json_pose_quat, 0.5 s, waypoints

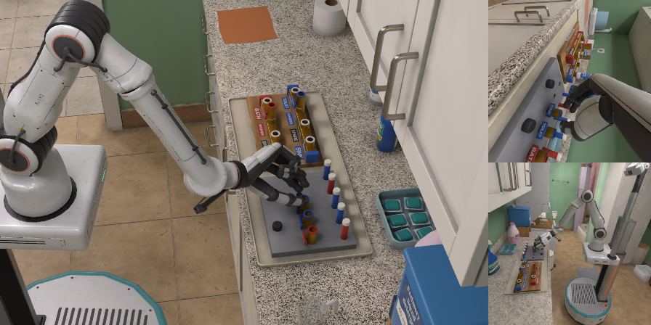R 677 49 88, 82 -8 -56, 10 100 0, 31, tips 21 41 177, 34 93 179, 9 92 178, -14 57 94, -30 55 84. Camera 586 -1113 1352, -2 71 -71, 100 3 0
{"arm": {"position": [0.677, 0.049, 0.088], "rotation": [0.466, 0.043, 0.883, -0.024], "gripper": 0.031, "thumb": [0.021, 0.041, 0.177], "index": [0.034, 0.093, 0.179], "middle": [0.009, 0.092, 0.178], "ring": [-0.014, 0.057, 0.094], "little": [-0.030, 0.055, 0.084]}}

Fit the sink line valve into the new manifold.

{"arm": {"position": [0.677, 0.051, 0.088], "rotation": [0.466, 0.042, 0.884, -0.021], "thumb": [0.020, 0.041, 0.177], "index": [0.034, 0.092, 0.178], "ring": [-0.014, 0.058, 0.094], "little": [-0.031, 0.056, 0.084]}}
